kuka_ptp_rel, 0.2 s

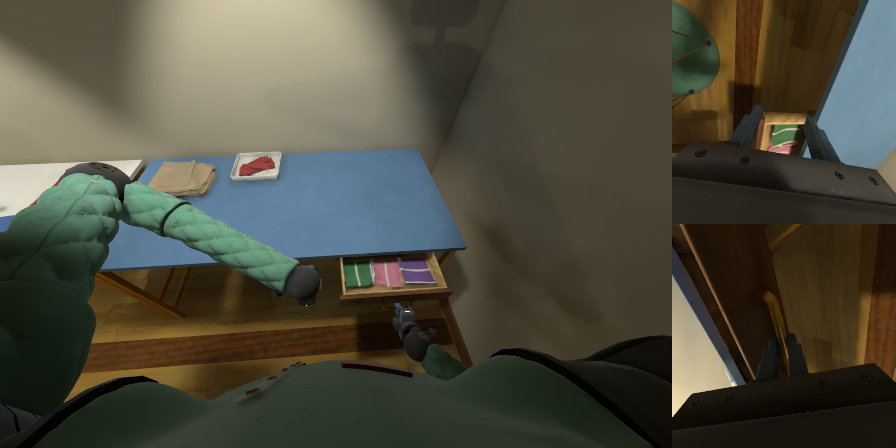R joints -30 36 -26 114 -36 -37 -21, 411 -278 728, 78 0 -63, -63 -1 -78, 12. L joints 75 31 -126 134 30 -80 29, 436 63 939, 34 0 -94, 94 0 34, 58. Torso joints 915. Base. Camera 131 -6 1668, 62 -4 -79, -6 -100 0

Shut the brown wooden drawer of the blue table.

R: PTP_REL {A1 3.02, A2 0.41, A3 -1.31, A4 -1.13, A5 2.04, A6 -0.81, A7 -0.64}
R: GRIP(0.4)
